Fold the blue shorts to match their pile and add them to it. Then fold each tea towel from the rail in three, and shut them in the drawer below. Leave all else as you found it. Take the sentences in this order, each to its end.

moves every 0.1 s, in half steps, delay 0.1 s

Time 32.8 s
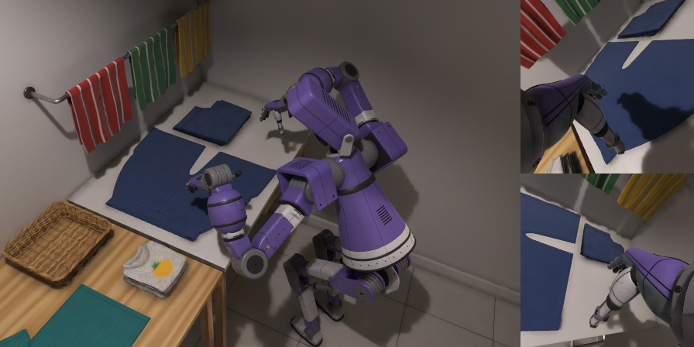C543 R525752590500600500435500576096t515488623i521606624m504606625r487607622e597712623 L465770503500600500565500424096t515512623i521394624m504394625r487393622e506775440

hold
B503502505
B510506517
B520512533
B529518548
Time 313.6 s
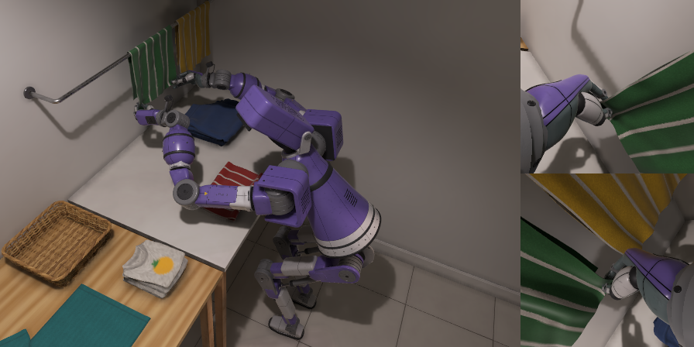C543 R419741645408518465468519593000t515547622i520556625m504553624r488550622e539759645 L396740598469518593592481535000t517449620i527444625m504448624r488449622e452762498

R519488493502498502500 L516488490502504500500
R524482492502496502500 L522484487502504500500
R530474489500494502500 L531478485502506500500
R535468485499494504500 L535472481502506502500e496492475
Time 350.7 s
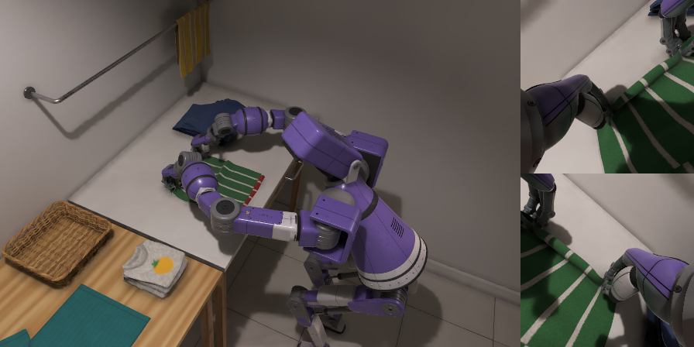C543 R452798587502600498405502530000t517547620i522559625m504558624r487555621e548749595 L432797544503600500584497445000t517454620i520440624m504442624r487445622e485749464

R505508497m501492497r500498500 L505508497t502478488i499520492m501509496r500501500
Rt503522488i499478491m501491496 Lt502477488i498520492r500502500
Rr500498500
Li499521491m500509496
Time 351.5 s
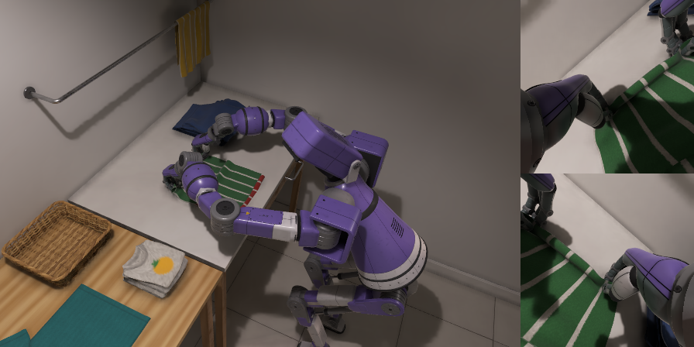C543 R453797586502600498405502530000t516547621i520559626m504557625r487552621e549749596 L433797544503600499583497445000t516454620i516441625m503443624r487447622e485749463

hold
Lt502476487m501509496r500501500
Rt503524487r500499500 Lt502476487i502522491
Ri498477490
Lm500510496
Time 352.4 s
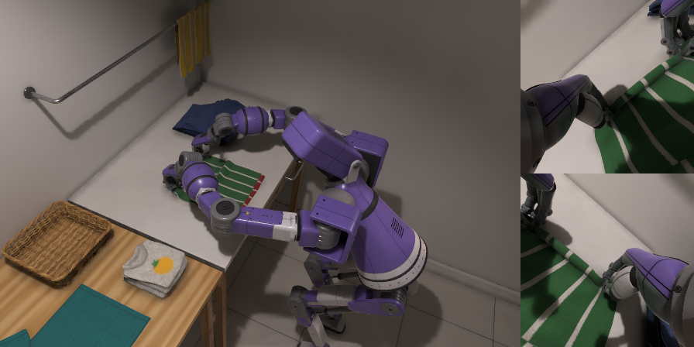C543 R453797586502600498405503530000t517548621i524558626m504556625r487551621e549749596 L433797544503600499583497445000t516454621i516441625m503444625r487448622e485749463

R500486498500500498500 L500486500498502500500t503475486i504523491m502510495
R500476498 L502476500
R502472498500500498500 L504472501
R505472497 L504472501r500501500
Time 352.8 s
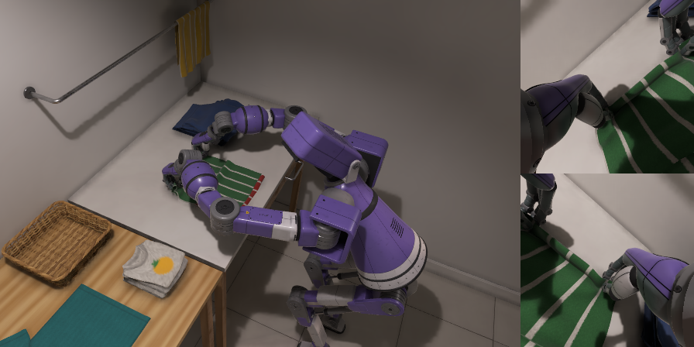C543 R453795586503600499405504530000t517548621i525558626m504556625r487551621e549748595 L433794544503600498583496444000t516454621i516441625m504444625r487448622e485747463

R505472497500500500500r500499500 L506472499t503474486
R505472497502500502500 L507472497500500502500i504523490
R507472495502500502500 L509472497502500502500
R509474495502500502500 L509474495502500502500m500511495
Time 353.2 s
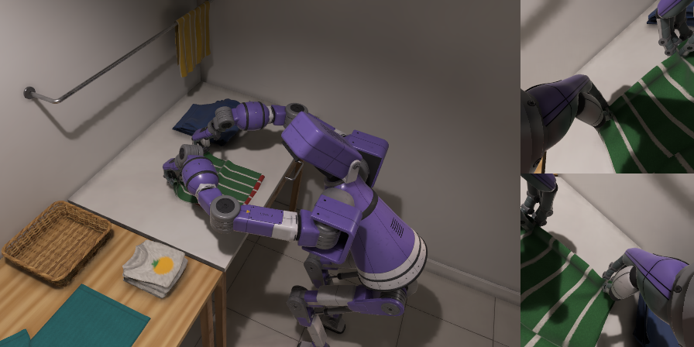C543 R454788585503600499405503530000t517548621i525558626m504556625r487550621e549744596 L434788543502600498583497444000t518454621i518441626m504444625r487449622e485744462

R509476495 L509476495
R509480495500500502500 L509480497500500502500
R507484497 L509486497t501474485i500524489r500501500
R504490499 L506490499
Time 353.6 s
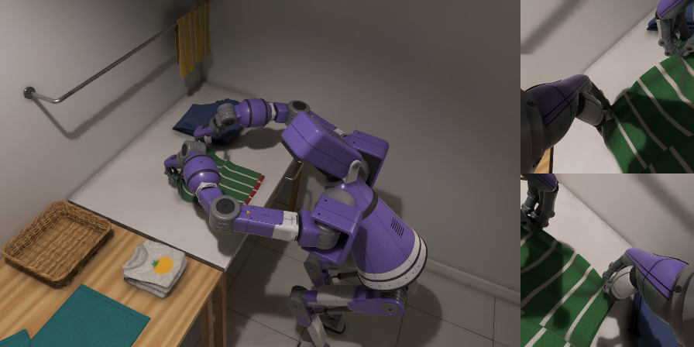C543 R456783584501600500405501530000t517548621i525558626m504556625r487550621e551743598 L436783543501600499583499444000t519454621i520441626m503447624r487449622e485742460

hold
L500500500502500500500
hold
hold
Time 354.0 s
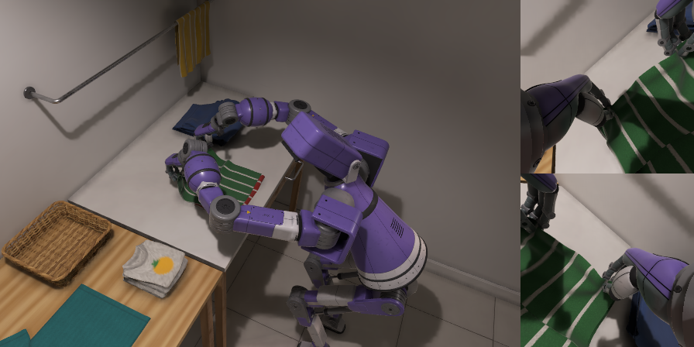C543 R456782584501600500405501530000t517548621i525558626m504556625r487550621e551742598 L436782542501600499583499444000t520454621i521441626m503449624r487450622e485742459

hold
L500500500
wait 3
R500494500502500502500 L500494500
R502490500 L500490500
R502482498 L502482498
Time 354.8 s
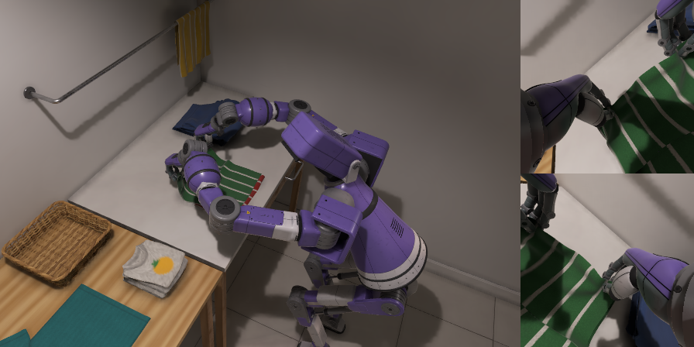C543 R456782584501600500405501530000t517548621i525558626m504556625r487550621e551742598 L436782542500600500583499444000t520454621i521441626m503449624r487450622e485742459

R504478499 L503478496500500502500e501486496
R507472497502500502500e510480504 L505472495502500502500e499480494
R509470497 L507470495502500502500
R510468498501500504500 L509468493502498502500
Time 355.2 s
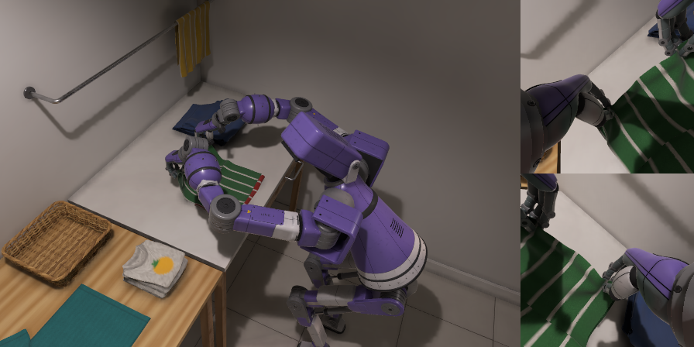C543 R457776584499600501405499530000t517548621i525558626m504556625r487550621e552740598 L437776542499600500583501444000t520454621i521441626m503449624r487450622e485739458

R513468496 L511470492
R515468494502500502500 L513468492502500502500
R517470493502500502500 L514470490
R519474493 L516472488500500502500
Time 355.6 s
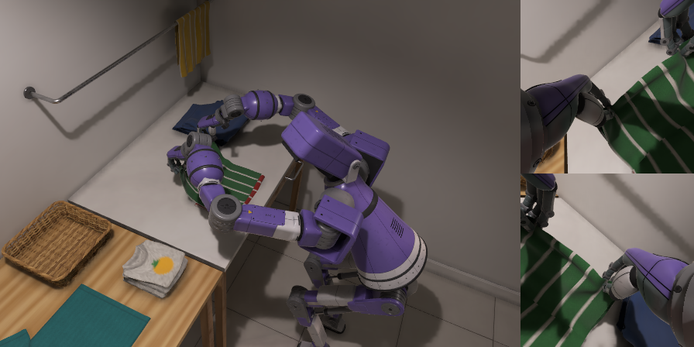C543 R460770583497600502405497530000t517548621i525558626m504556625r487550621e554737600 L440770540498600502583503445000t520454621i521441626m503449624r487450622e485736456

R520476491500498502500 L522476491500500502500
R524476490 L524478490500502502500
R528476488 L526478486
R530480487502498500500 L531480485502502500500
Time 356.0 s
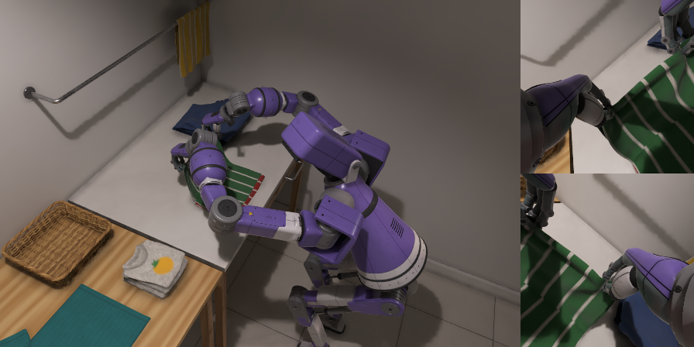C543 R465765581496600502404495529000t517548621i525557626m504556625r487550621e558735602 L444765538496600502583504444000t520454621i521441626m503449624r487450622e486734452

R533486485 L531484485e504488474
R531488485500498502500 L531488485500502500500e503488478
R531490485 L531490485500502502500e503492478
R533492485500498502500 L533492485e503494478
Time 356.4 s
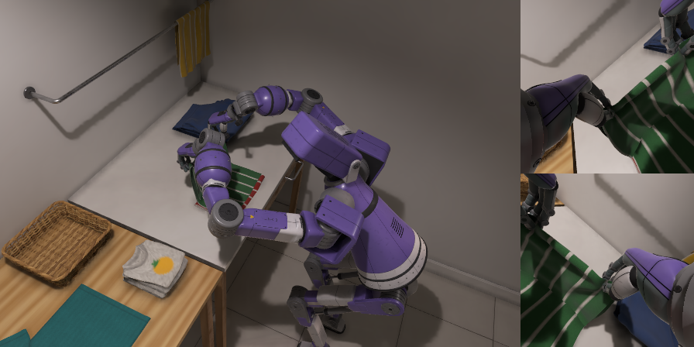C543 R472761577494600503404494528000t517548621i525557626m504556625r487550621e563733605 L452761534495600503582506443000t520454621i521441626m503449624r487450622e487732446

R533494485 L533494485500502500500
R533494485502498500500 L535494485
R533498485502498500500e521490509 L533498485500502502500
R533502485502498502500 L533500485502502502500
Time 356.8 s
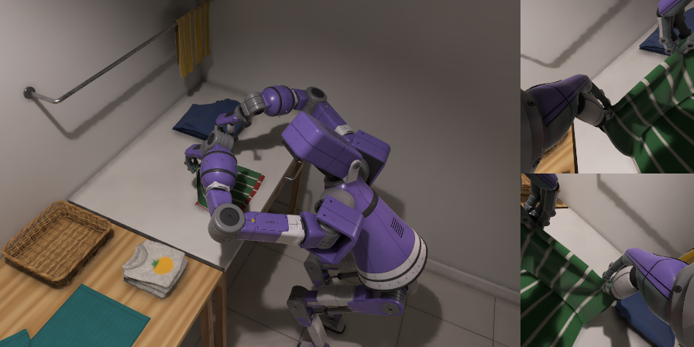C543 R479760574493600504404492526000t517548621i525557626m504556625r487550621e567732607 L459760531494600503581507442000t520454621i521441626m503449624r487450622e487731441

R531504485 L531502485502502502500
R520502491 L520504491
hold
R500500500 L500500500
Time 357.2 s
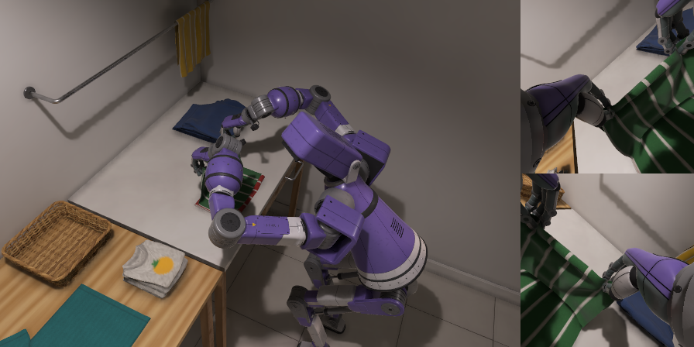C543 R484761572492600504404491526000t517548621i525557626m504556625r487550621e570732609 L463761529492600504581508442000t520454621i521441626m503449624r487450622e488732438

hold
hold
L500500500
hold
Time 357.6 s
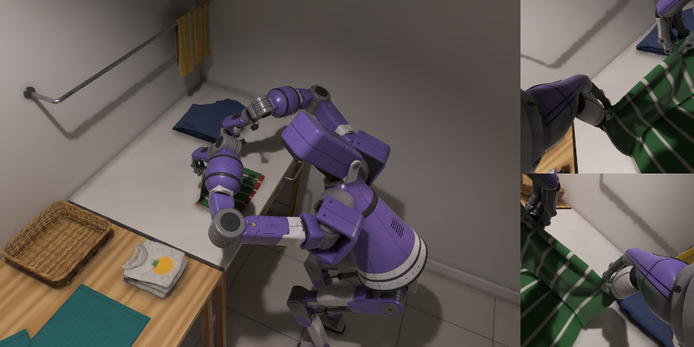C543 R484761572492600504404492526000t517548621i525557626m504556625r487550621e570732609 L463761529493600504581508442000t520454621i521441626m503449624r487450622e488732438

hold
hold
hold
hold
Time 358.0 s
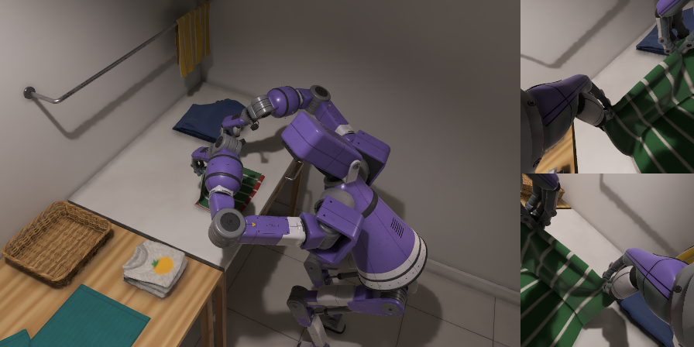C543 R483761572492600504404492526000t517548621i525557626m504556625r487550621e570732609 L463761529493600504581508442000t520454621i521441626m503449624r487450622e488732438

hold
hold
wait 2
R513504494502498502500 L513504494500500502500
R526508488501498504500 L526506488
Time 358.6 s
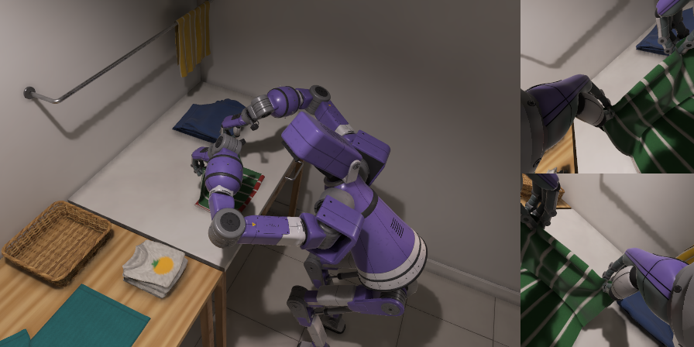C543 R484761572492600504404491526000t517548621i525557626m504556625r487550621e570732609 L463761528493600504581508442000t520454621i521441626m503449624r487450622e488732438

R533508485 L533508485502502502500
R533508485502498502500 L533510485502502502500e506498477
R531512485 L531514485502502502500
R530516487502498502500 L530514487502502502500
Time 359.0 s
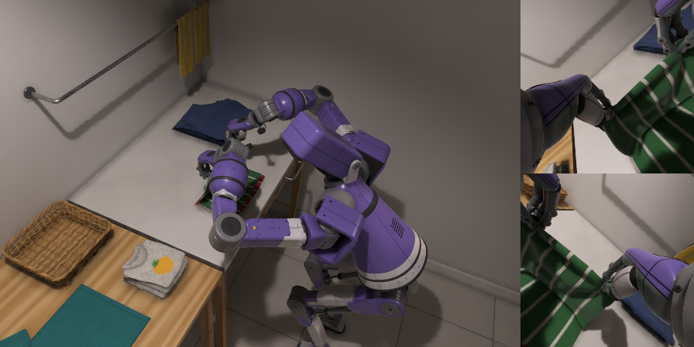C543 R490762569490599505404489524000t517548621i525557626m504555625r487550621e573733611 L469763526491599505580510441000t520454621i521441626m503449624r487450622e488732434

R528520486 L528518486500502502500
R528520486500496500500 L528520486500504502500
R526522488502496500500 L526524486
R526522488502498502500 L526524488500502502500
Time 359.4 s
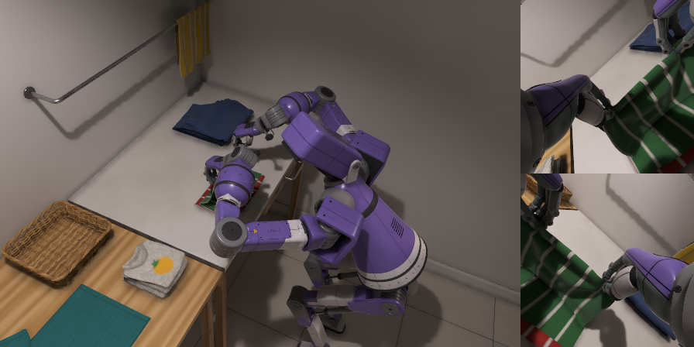C543 R497767566488599506403487522000t517548621i525557626m504555625r487550621e577736613 L476767522489599506578513439000t520454621i521441626m503449624r487450622e489734430

R524524488500498502500 L524524490500502502500
R522526489500498500500 L522524489500504502500
R522528489502496500500e513506506 L522526489
R522530489 L522530491500504500500
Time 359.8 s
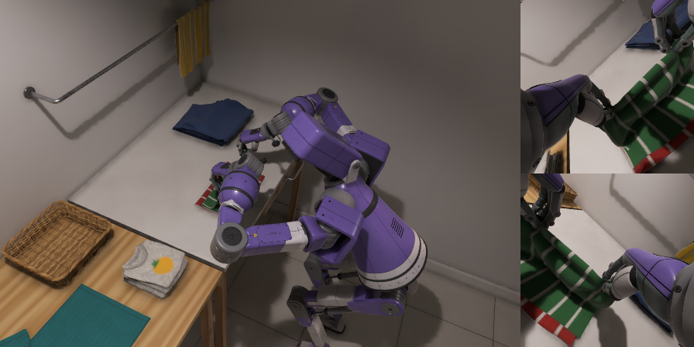C543 R502772563487599507403486520000t517548621i525557626m504555625r487550621e580738614 L481772520487599506577514438000t520454621i521441626m503449624r487450622e490737427

R520530491500496500500 L520530491
R517532493500496500500 L518532491500502502500i498525489
R515532492 L515532492500502502500e501510492
R513532494 L513532494e501508492
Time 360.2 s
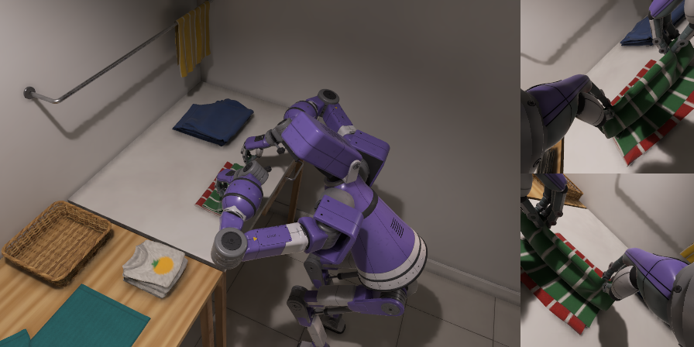C543 R505778562486599507403485518000t517548621i525557626m504555625r487550621e582740615 L484778518487599506576514436000t520454621i521441626m503449624r487450622e490740426

R511532496 L511532496t500473485
R509530495 L509530497m501506497
R507528495500500500500 L507528497
R505520497 L505522497r500501500
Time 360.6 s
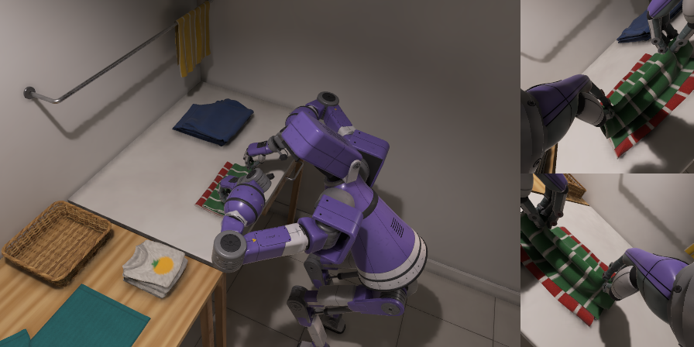C543 R508785560486599507403485518000t517548621i525557626m504555625r487550621e582744615 L487785517486599506575515436000t521453622i522440626m504452622r487450622e490743425

R504516499 L504516499
R502512500 L502512498
hold
R500502500
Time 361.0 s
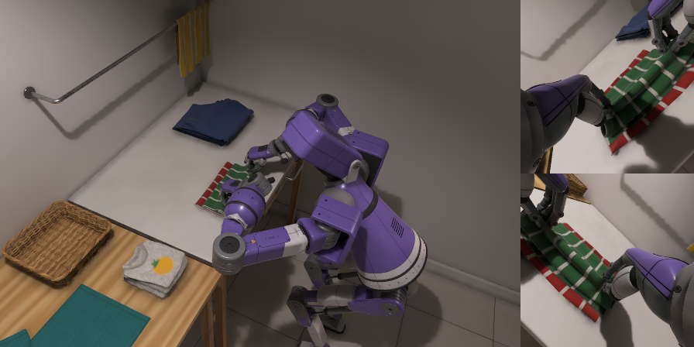C543 R508788560486599507403485518000t517548621i525557626m504555625r487550621e582746615 L488788517486599506575515436000t521453622i522440626m504452622r487451622e490744425

hold
hold
R500496500500500502500 L500496502
R498490502 L498490502502500502500
R496486501 L496484501
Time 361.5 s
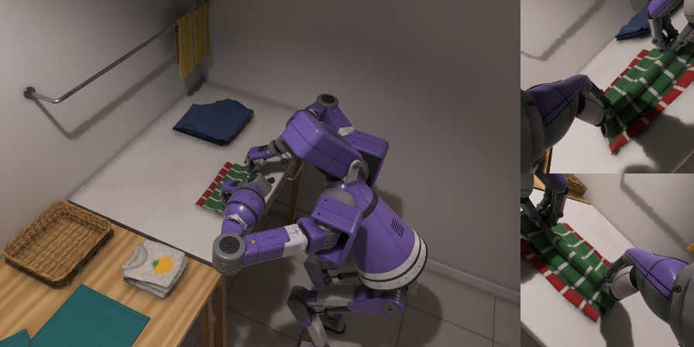C543 R508787560485599507403484518000t517548621i525557626m504555625r487550621e583745615 L488788517486599507575515436000t521453622i522440626m504452622r487451622e490744425

R493482503 L495480503
R491476505502502502500 L493476505
R491470505 L491472505
R489468504e496476497 L487468506502498502500
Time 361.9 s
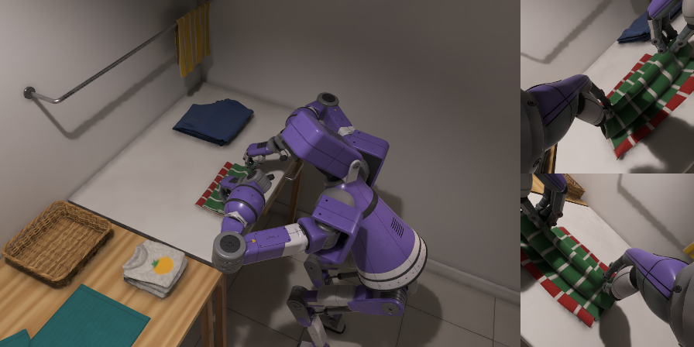C543 R507783561484598507403483518000t517548621i525557626m504555625r487550621e582743615 L486783518485599507575516436000t521453622i522440626m504452622r487451622e490742425

R487468508 L485466508
R485468508501502504500 L485466508503498505500e501478504
R483466507503502507500 L485468508503498505500
R482468509503502507500 L483470507503498507500
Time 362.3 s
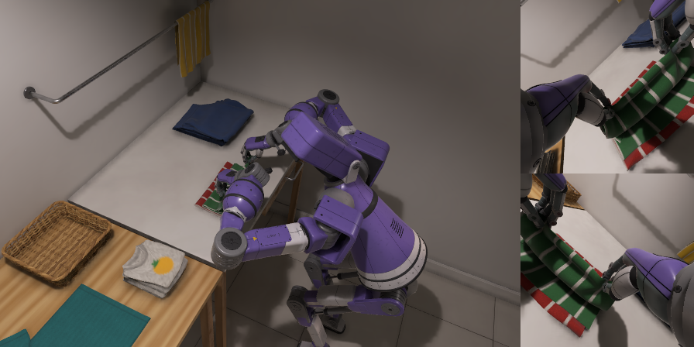C543 R503776562482598509404481519000t517548621i525557626m504555625r487550621e581739615 L483776519483598509576519438000t521453622i522440626m504452622r487451622e490738426

R480470509503502507500 L480470509503498507500
R480472509503504509500 L480470511505498507500
R478472511503504509500 L478472511505498507500
R478474513503502509500 L476476510505496507500
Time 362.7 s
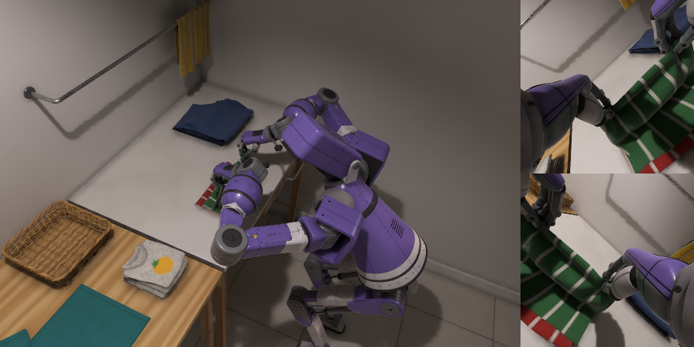C543 R499769565477597511405475521000t517548621i525557626m504555625r487550621e580738614 L478769522478597511576525439000t521453622i522440626m504453622r487451622e490736427

R476478512503502509500 L476478510505496509500
R474480512503502509500 L474478512505498509500
R474482512505502509500 L474480512505498509500
R472482512504502511500 L472482514504498511500
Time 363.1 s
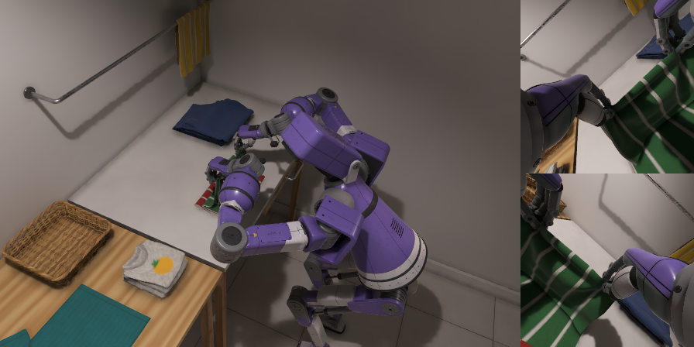C543 R494765567472595513407470521000t517548621i525557626m504555625r487550621e579737614 L473765524473595514575530442000t521453622i522440626m504453622r487451622e490736428

R470484513504504511500e492494499 L470484513506498511500
R469488515504504511500 L470488513507498509500
R469490515504502511500 L470492513507496509500
R469496515504502511500 L469498515504496511500
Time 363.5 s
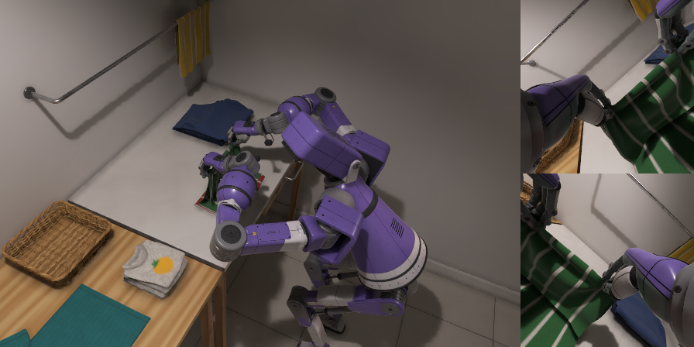C543 R487762570465592517410462522000t517548621i525557626m504555625r487550621e577736613 L467762527466592517574538444000t521453622i522440626m504453622r487451622e489736430

R469500515504502513500 L467500515506498511500e499500508
R472502514502502510500 L470502513507500509500e499504504
R474502512502502510500 L472500512505498509500
R476502512503502509500 L476502510505498509500
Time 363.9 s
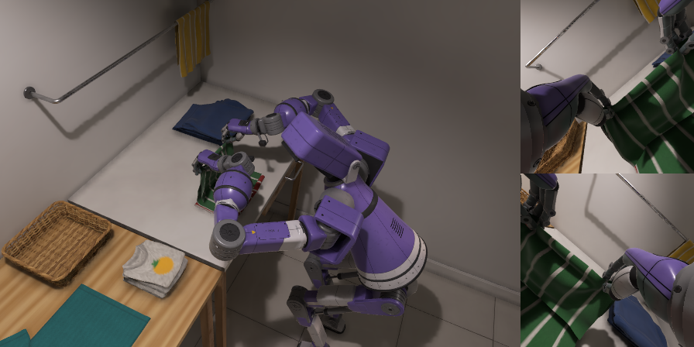C543 R481762573459589520414455523000t517548621i525557626m504555625r487550621e575739612 L460762530459589520572545447000t521453622i522440626m504453622r487451622e488737432

R480504511503500507500 L480504509
R485504508503500505500 L485504506503500505500
R489502504501500504500 L489502504
R493502503 L494502501502500502500
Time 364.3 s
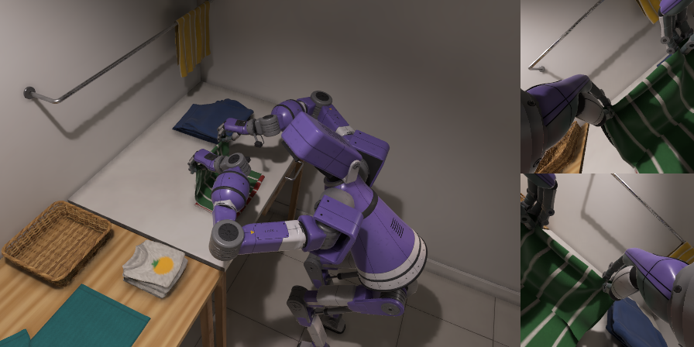C543 R476762576455587522416451522000t517548621i525557626m504555625r487550621e574741612 L455762532455587522570549449000t521453622i522440627m504453622r487451622e488739433

hold
hold
hold
hold
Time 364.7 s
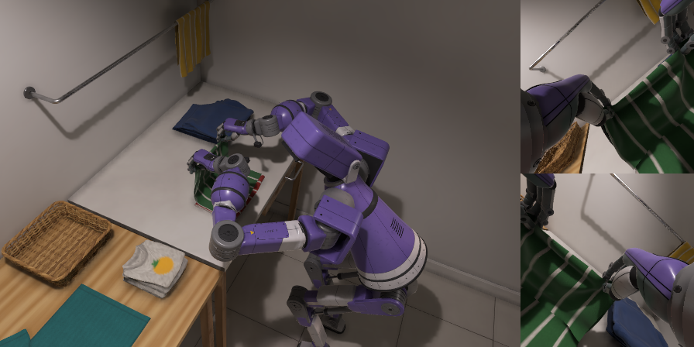C543 R476763576454586521416450522000t517548621i525557626m504555625r487550621e574741612 L455762532455586522570550449000t521453622i522440627m504453622r487451622e488740433

hold
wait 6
R504500499 L502502500
R507502497 L506504499
R509506495 L511506496
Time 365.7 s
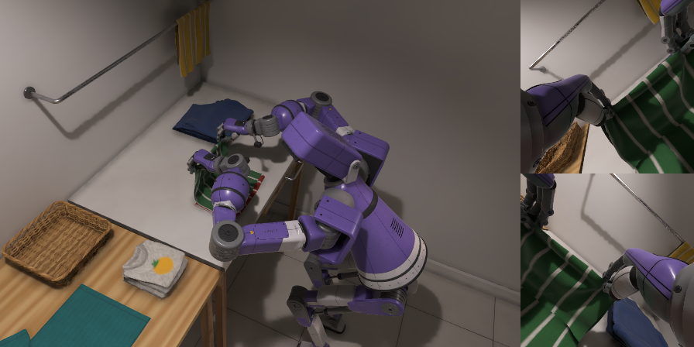C543 R476763576454586521416450522000t517548621i525557626m504555625r487550621e574741612 L455762532455586522570550449000t521453622i522440627m504453622r487451622e488740433

R513508494 L511506494498498500500
R517506493 L515508492
R520506491500500498500e506492501 L520506491
R522506489 L524506488498502500500
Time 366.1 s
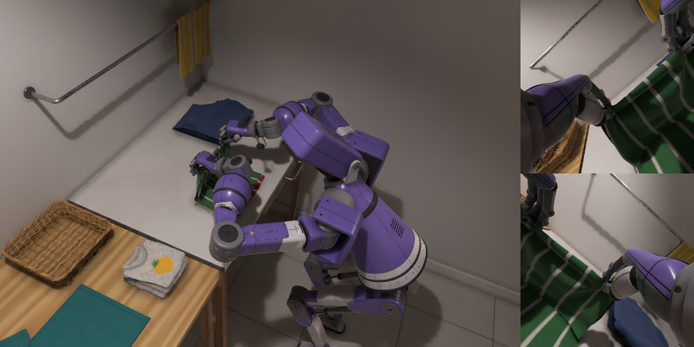C543 R479764574454586521416450522000t517548621i525557626m504555625r487550621e576741613 L458764531455587521570549449000t521453622i522440627m504453622r487451622e488740432

R524504488502496498500 L524504488498504500500
R526504488 L526504490498506500500
R526504488502496498500 L526504490498504502500
R524504488503496496500 L524504488496504499500e504492486
